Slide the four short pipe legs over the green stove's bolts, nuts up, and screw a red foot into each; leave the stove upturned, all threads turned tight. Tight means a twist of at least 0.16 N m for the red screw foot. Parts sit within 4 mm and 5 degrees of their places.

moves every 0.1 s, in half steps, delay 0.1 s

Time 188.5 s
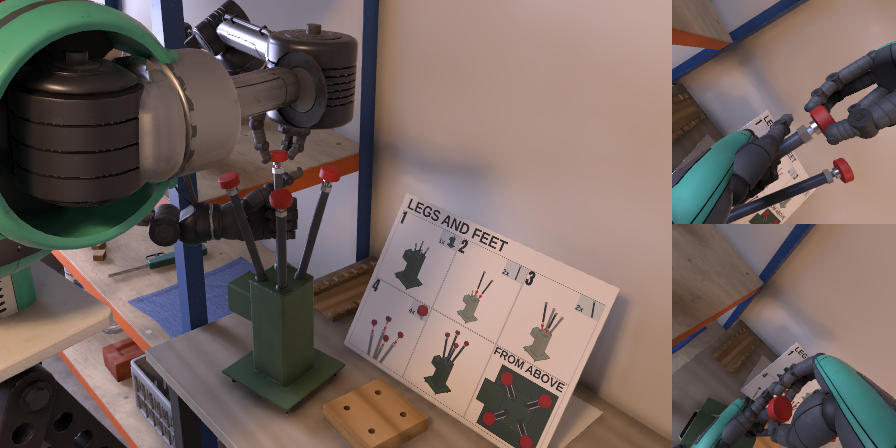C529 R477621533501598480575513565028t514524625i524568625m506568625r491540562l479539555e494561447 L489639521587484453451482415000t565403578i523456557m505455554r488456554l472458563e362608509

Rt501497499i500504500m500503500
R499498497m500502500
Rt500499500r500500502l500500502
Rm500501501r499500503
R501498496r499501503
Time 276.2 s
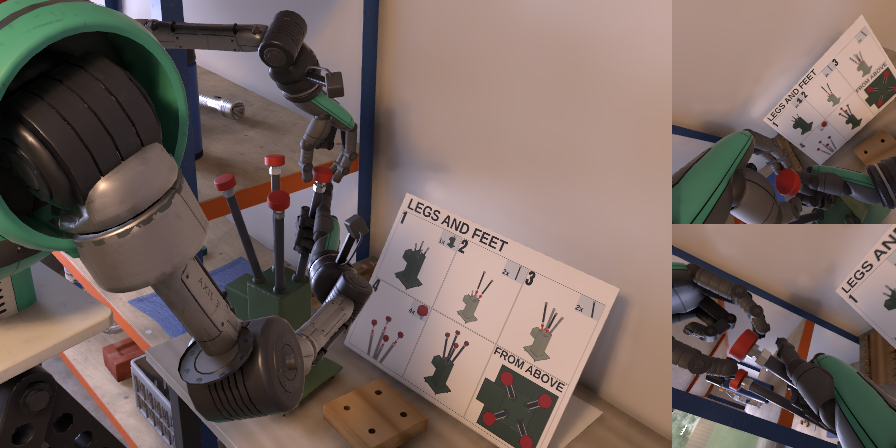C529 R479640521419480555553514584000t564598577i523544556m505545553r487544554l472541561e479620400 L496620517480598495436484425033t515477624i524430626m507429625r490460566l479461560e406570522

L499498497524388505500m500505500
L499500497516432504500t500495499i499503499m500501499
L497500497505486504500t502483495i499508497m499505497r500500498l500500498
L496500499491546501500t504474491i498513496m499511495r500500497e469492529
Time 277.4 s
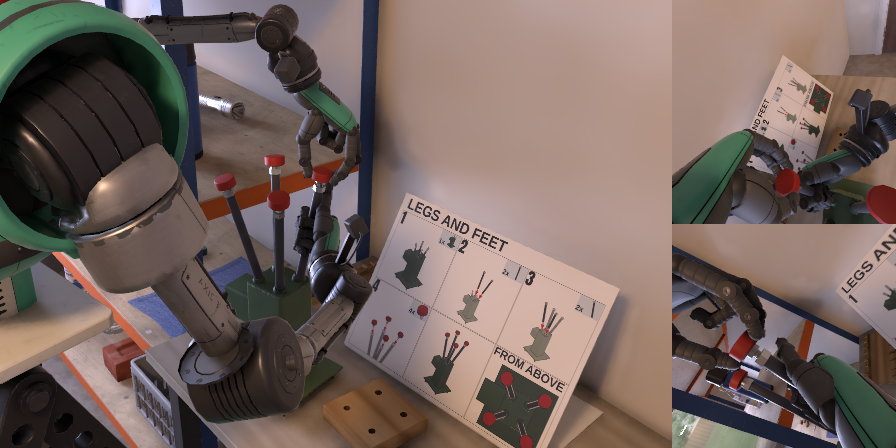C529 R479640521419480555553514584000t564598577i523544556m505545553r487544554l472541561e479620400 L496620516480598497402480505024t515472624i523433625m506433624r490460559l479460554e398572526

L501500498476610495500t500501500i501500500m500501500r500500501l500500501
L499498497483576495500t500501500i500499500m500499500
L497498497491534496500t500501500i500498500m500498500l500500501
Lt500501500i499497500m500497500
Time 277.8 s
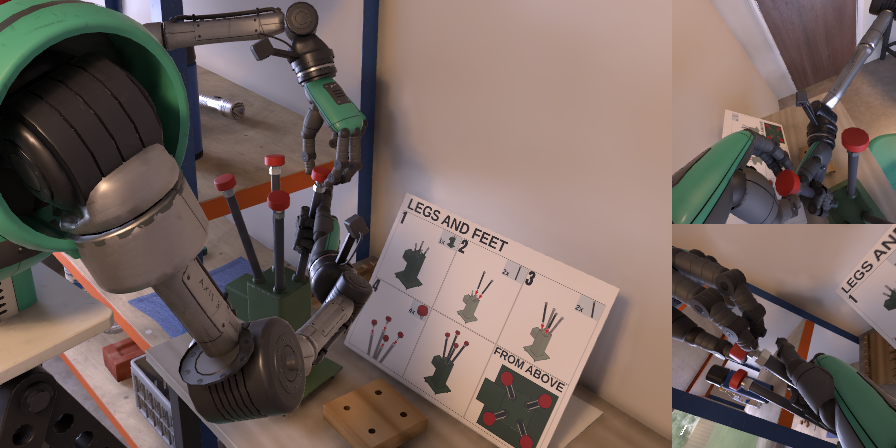C529 R479640521419480555553515584000t564598577i523544556m505545553r487544554l472541561e479620400 L496620516481598496424488564029t515475624i524431625m506432625r490460560l478460554e407573520

Lt500502500i500497500m500497500
Li500499500m500499500
L500500500t500503500r500500502l500500501
L500500500502496501500l500500502
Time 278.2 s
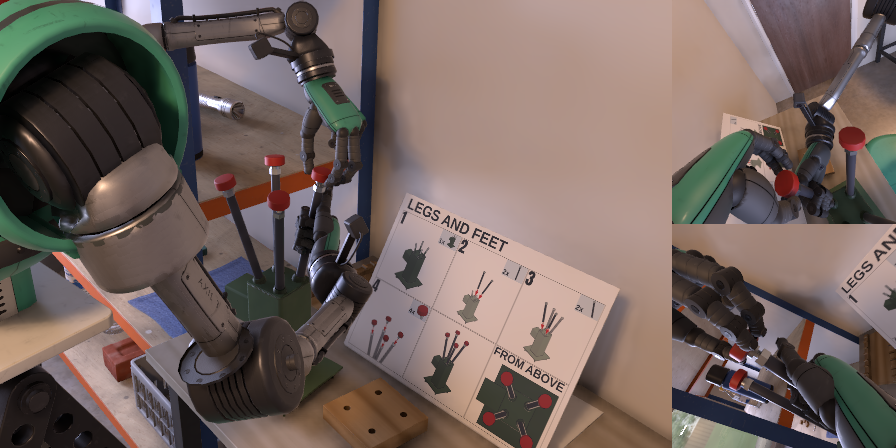C529 R479640521419480555553514584000t564598577i523544556m505545553r487544554l472541561e479620400 L496620516481598496424488564033t515477624i524429625m506429625r490460560l478460555e407574520

L500500500509462504500i500499500m500499500r500500502e474496517
L497498501517422505500m500499501r500500502l500500502
L496498499520398504500r500500502
L497498497521394502500r500500502l500500502
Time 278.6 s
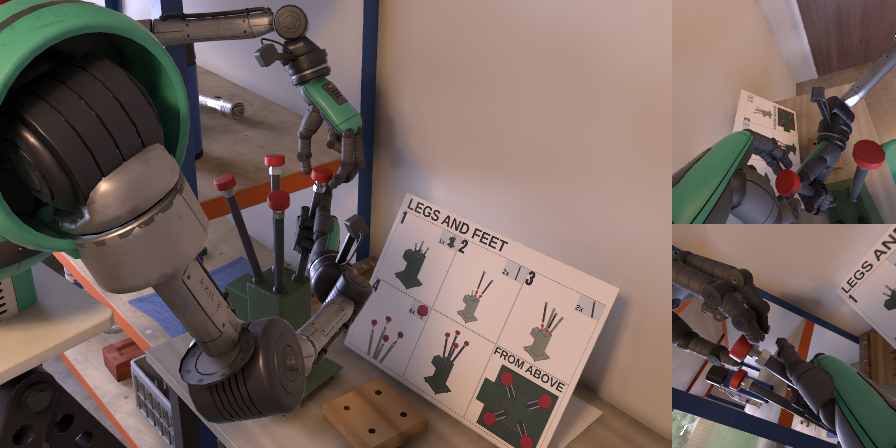C529 R479640521419480555553515584000t564598577i523544556m505545553r487544554l472541561e479620400 L496620516479598497405481524035t515478624i524428625m506428625r490460563l478460557e399573525

L499498497522392505500r500500502e489478511
L501498498522392505500r500500502l501500501
L501498498522392505500l501501501
L501498498522390505500
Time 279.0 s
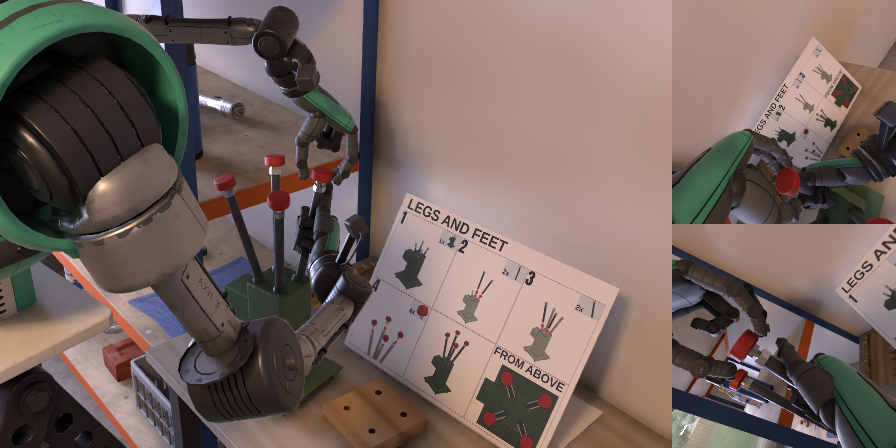C529 R479640521419480555553514584000t564598577i523544556m505545553r487544554l472541561e479620400 L496620516480598496411480460035t515478624i524428625m506428626r490460565l478460559e399570526

L500498500524390505500
L500498500524390505500t500498500i500503500m500503500e584490448
L501500498523392507500t500496500i500505500m500505500
L501498498523396507500i500505500
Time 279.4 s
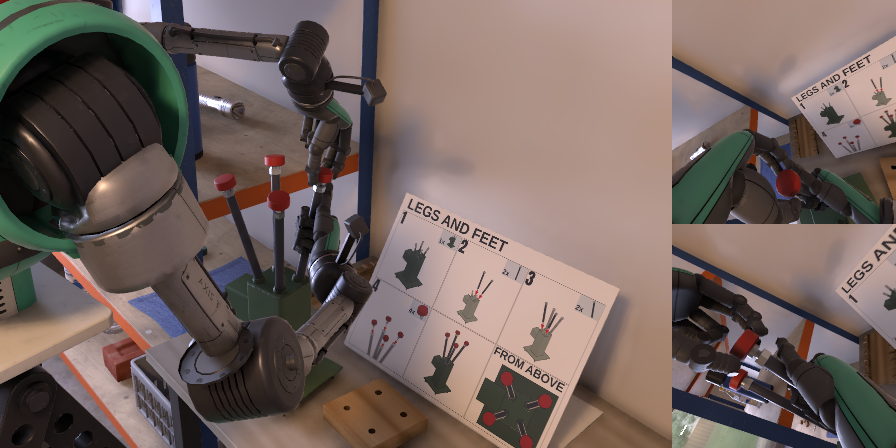C529 R479640521419480555553515584000t564598577i523544556m505545553r487544554l472541561e479620400 L496620516482598496473491404031t515477624i524431625m506431626r490460566l479461559e415568516

L497500497515434506500t500496501
L497498497505482504500t501492498i499504499m500504498
L497498501491542501500t503478493i498510496m500511495r500500498l500500498
L497500501482586497500t503472490i498514495m500514494r500500497l501500497
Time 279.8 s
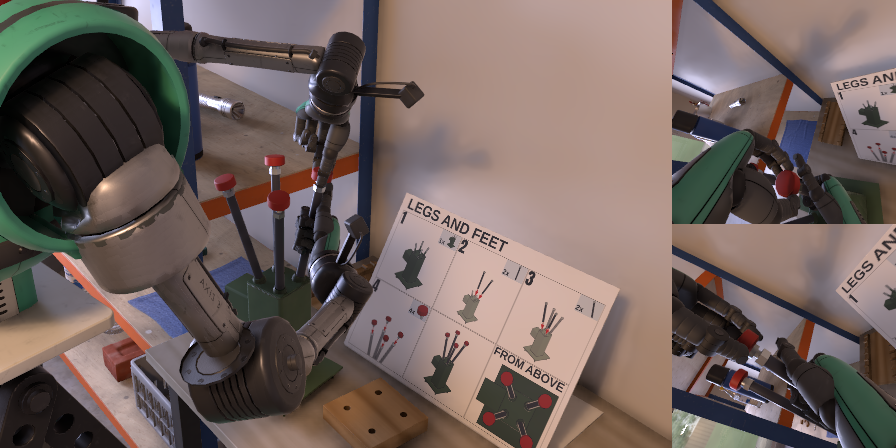C529 R479640521419480555553514584000t564598577i523544556m505545553r487544554l472541561e479620400 L497620516480598496491494401025t515473624i523434625m506433625r490460565l479461559e419569512

L496498500476610495500t502476492i499512496m500512495r500500497e415496571
L496498499476616495500t502475492i499513497m499513496r500500497l501499497
L498498499476616495500t501476492m499512496r500500497
L499498497474616494500t501479493i498512497m500511496r500500497l500500498
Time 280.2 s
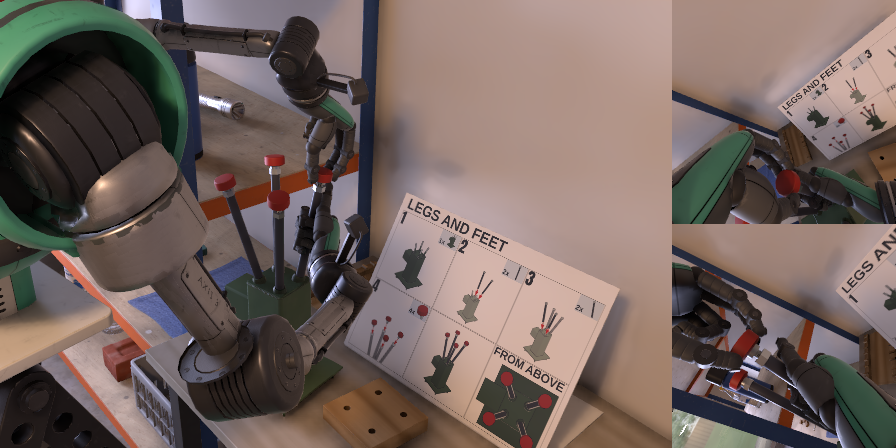C529 R479640521419481555553515584000t564598577i523544556m505545553r487544554l472541561e479620400 L496620516480598497424482437023t515473624i524434625m505434625r490460561l479460555e404569524

L498500499474614494500t500484495i498509498m500508497r500500497l500500498
L498500499474612494500t500489497i499506498m500506498l500500498
L498498499476612495500t499493499i499504499m500504499r500499498l500499498
L498498499476612495500t499494499i499503499m501503499
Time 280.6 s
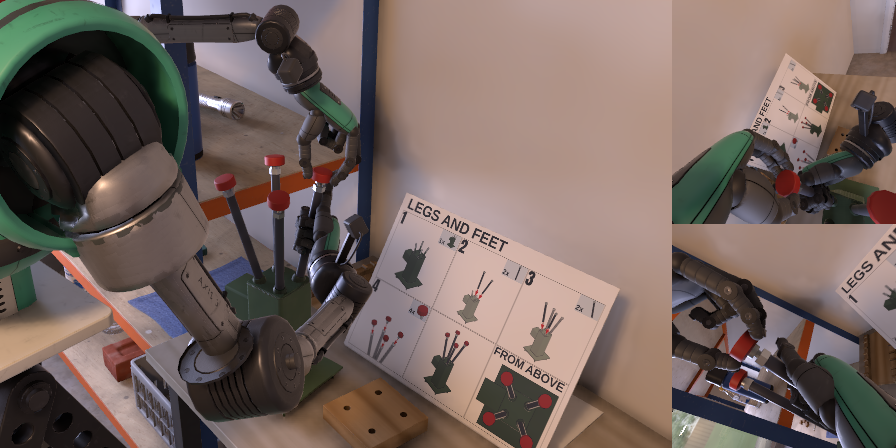C529 R479640521419481555553514584000t564598577i523544556m505545553r487544554l472541561e479620400 L496620516480598497403480512025t515474624i524434625m506434625r491460558l479460553e399572526

L498500499476608495500t500497500i500502500m500502500
L498500499476604495500t500500499i500501500m500501500r500501501l500501501
L498500499480584496500t500501500i500499500m499500500
L498500499488548497500t500501500i500499500m500499500
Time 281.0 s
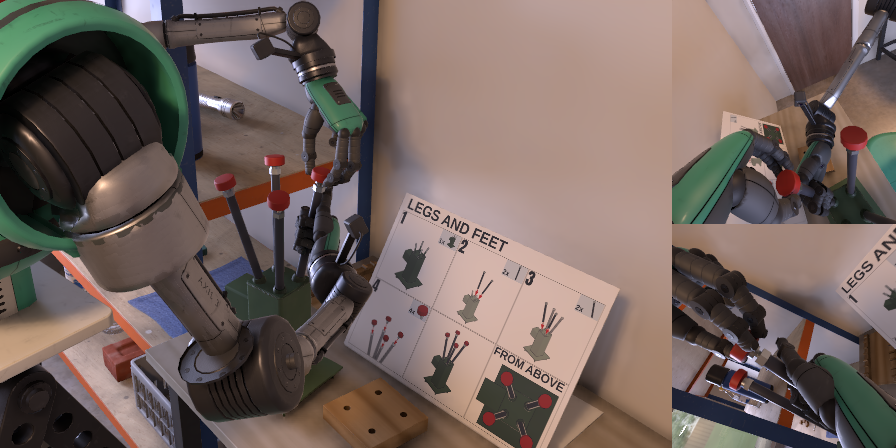C529 R479640521419481555553514584000t564598577i523544556m505545553r487544554l472541561e479620400 L496620516480598497429488570027t516475624i524433626m506433626r491460558l479460553e407573520

L498498499t500502500i500498500m500498500
Lt500503500i500497500m500496500
hold
L498500499502496501500i500498500r500500502l500500502
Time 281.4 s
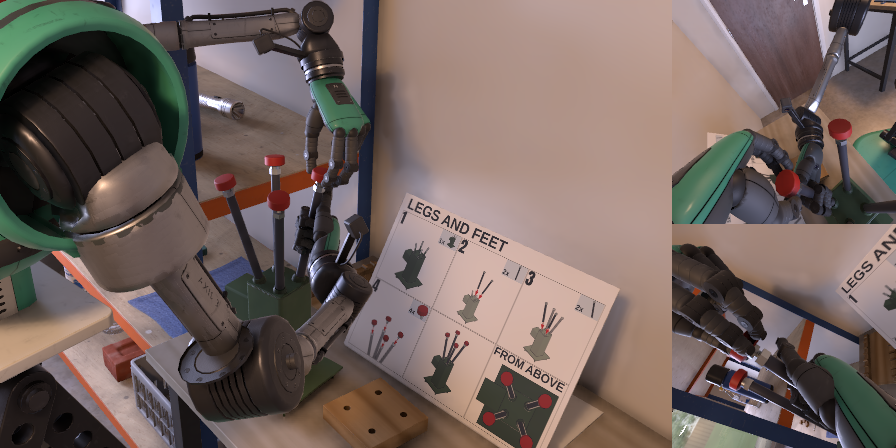C529 R479640521419481555553515584000t564598577i523544556m505545553r487544554l472541561e479620400 L496620516480598496439491578034t516478624i524429626m505429626r491461559l478460553e414571516

L500500500508464501500r500500504l501501502e460504529
L498500499516426504500m501499500r500500503l501501503
L496498500520400504500r500500502
L497498497523392503500r500500502l500500502
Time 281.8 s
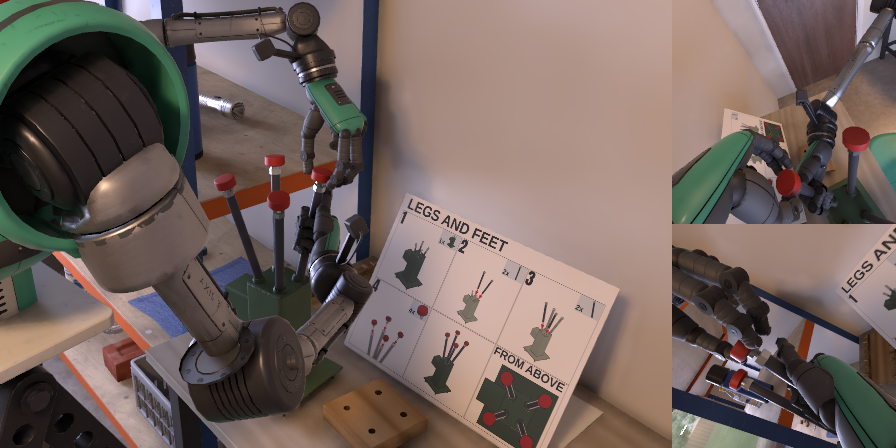C529 R479640521419481555553515584000t564598577i523544556m505545553r487544554l472541561e479620400 L496620516479598497413483546035t516478624i524428626m506428626r491461562l479462556e403572523

L499498497523390503500t499500500l500500502e457500521
L500498496522388505500r499500502
L501498498522386505500l500500502
L501496498525384503500r500499501
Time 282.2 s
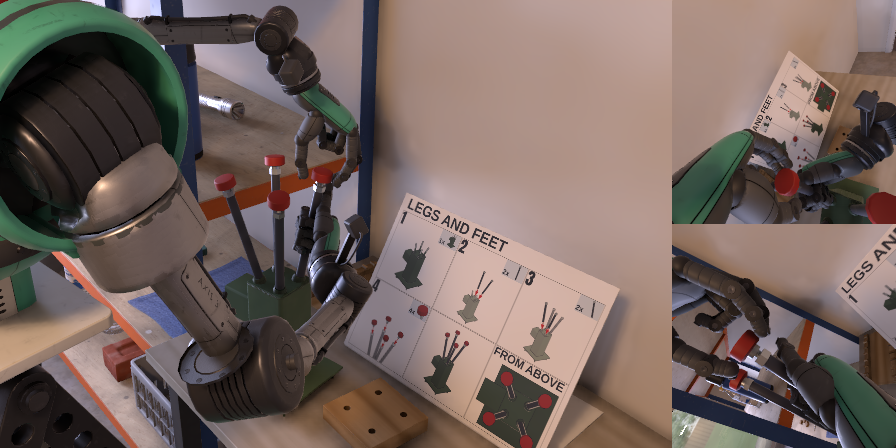C529 R479640521419481555553515584000t564598577i523544556m505545553r487544554l472541561e479620400 L496620516480598496407479469035t515479624i524428626m506428626r490461565l479462558e399571526

L501498498525382503500r500499501
L500500500526380506500r500499501e578486456
L500500500525380508500t500495500i500505500m500506500
L500498500525380508500
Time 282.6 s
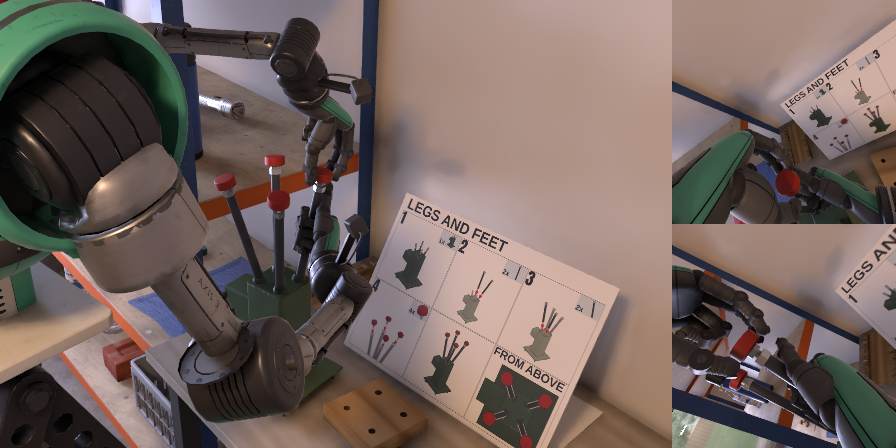C529 R479640521419480555553515584000t564598577i523544556m505545553r487544554l472541561e479620400 L496620516481598495460488409033t515477624i524430626m506429626r490460566l479461559e412569518

L499498497521404506500t500495500
L495496496t501493498i499504499m500503498l500499500
L495498496499510502500t502483495i499508497m499508496r500500497l500499498e493494508
L494498498486566498500t503479493i498511496m499512495l501500497
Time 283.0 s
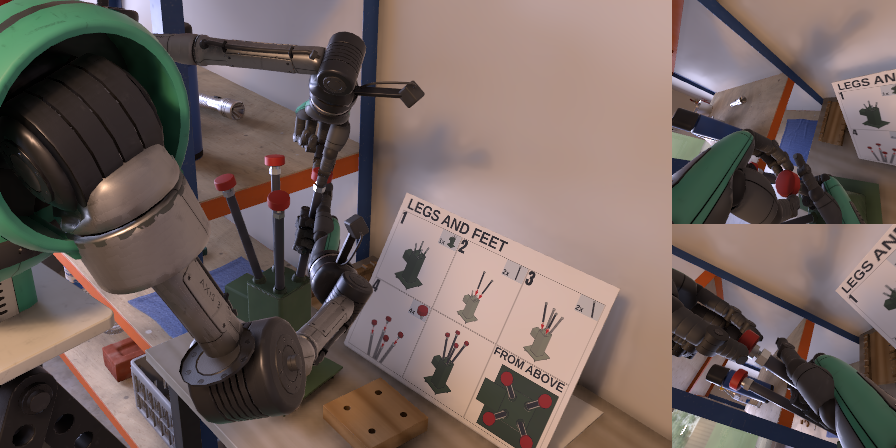C529 R479640521419480555553514584000t564598577i523544556m505545553r487544554l472541561e479620400 L496620516481598496497496400025t514473624i524433625m506433625r490460565l479461559e420570510

L496498499479602498500m500511496r500500497l501500497
L496498499476614495500t502479493i498513496m500512495r500500497l501499497e415498567
L496498499476616495500t501478493r500500497l501500498
L497498497474616494500r500500497l500500498
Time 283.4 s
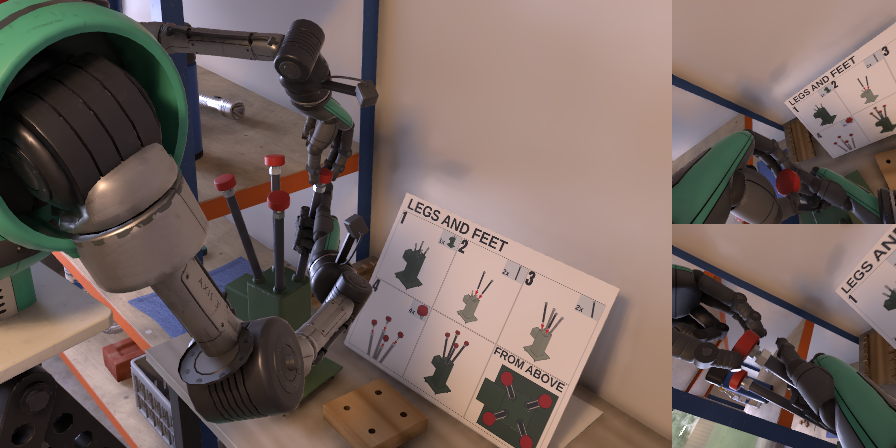C529 R479640521419481555553515584000t564598577i523544556m505545553r487544554l472541561e479620400 L496620516480598497431483430024t516472624i523433625m506434625r490460561l479460555e405569523

L499498497474616494500t500480494m500511496r500500497l500500498
L499498497474614494500t500481494i499512497m500510496l500500498
L498498499476612495500t500484495i499510497m500509497r500499498l500499498
L498498499476610495500t500485496m500508497
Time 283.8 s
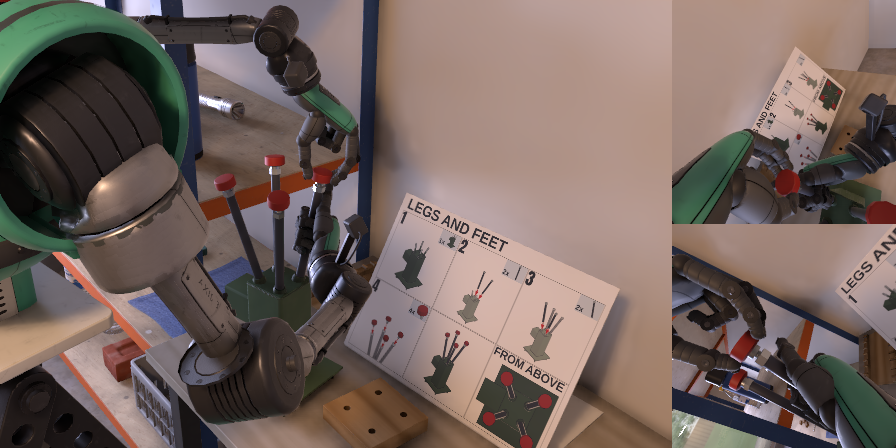C529 R479640521419481555553515583000t564598577i523544556m505545553r487544554l472541561e479620400 L496620516479598497402480502024t514472624i524433625m506433625r490460558l479460552e398572526

L498498499476610495500t500490497i499506498m500506498
L499498497476606495500t500497500i500501500m500502500r500501501l500501501
L499498497478598495500t500501500i500499500m500499500
L499498497484566496500i500499500m500499500
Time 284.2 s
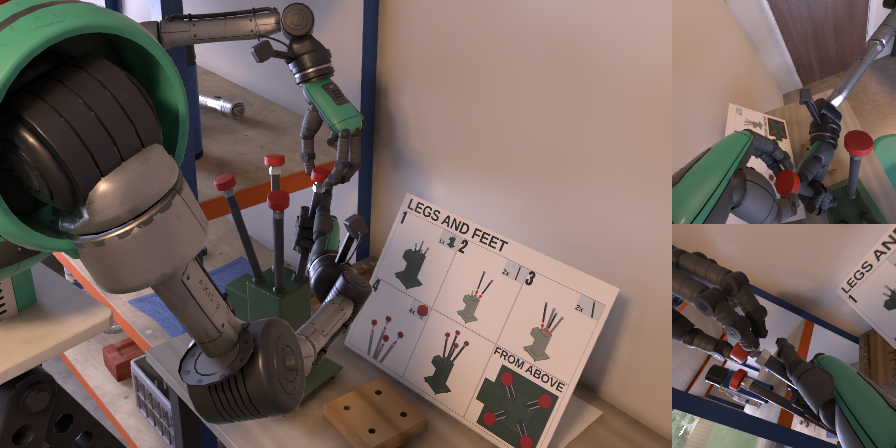C529 R479640521419481555553515583000t564598577i523544556m505545553r487544554l472541561e479620400 L496620516480598497429488569027t514474624i524432625m506432625r491460558l478460553e409573519

L499498497492530499500t500501500i500498500m500498500
Lt500501500i500497500m500497500
Lt500502500
hold
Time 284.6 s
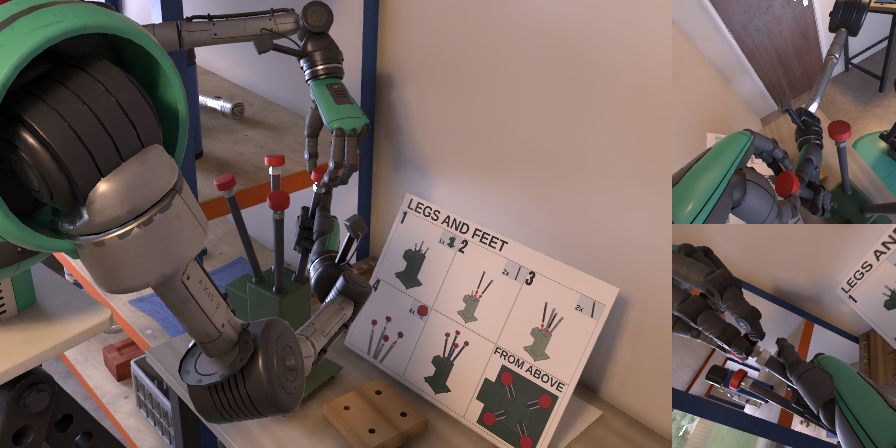C529 R479640521419481555553515584000t564598577i523544556m505545553r487544553l472541561e479620400 L496620516480598496439491578032t514476624i524430625m506429625r491460558l478460553e413571516

L500500500506482500500r500500502l500500501e476500516
L498500499514442502500i500499500l501500503
L496500500520408504500t501501500r500499504l501500503
L496500500520392504500m501499500l500500504
